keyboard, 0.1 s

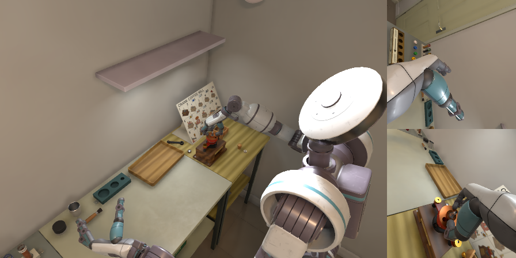R 160 1044 1233, 0 100 0, -100 0 -4, 22, tips 24 28 134, 25 88 136, 9 54 91. L -266 749 476, -40 -11 91, 87 -36 34, 119, tips 21 14 152, 30 -130 154, 6 -130 154. Base. Camera 2001, 3 63 78, 100 -4 0

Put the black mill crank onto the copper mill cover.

R> r6 x1
